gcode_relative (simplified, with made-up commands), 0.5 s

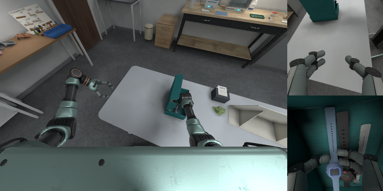R 514 -317 10, 16 -10 -98, 39 92 -3, 13, tips 0 -18 130, 12 11 131, -12 14 131. L 538 260 223, -1 -69 -73, -94 26 -23, 49, tips 0 34 146, 12 -33 147, -12 -32 147. Base. Head 0 57. Camera 124 1 820, 54 0 -84, 0 -100 0

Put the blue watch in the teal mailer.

T1 G91 G1 X0.0 Y0.0 Z0.0 A0.0 B0.0 C0.0 S26.3
T1 M100 (thumb) 0.0 -8.7 1.1
T1 M100 (index) 0.0 11.2 1.0
T1 M100 (middle) 0.0 7.3 0.1
T2 G91 G1 X0.0 Y0.0 Z0.0 A0.0 B0.0 C0.0 S50.1
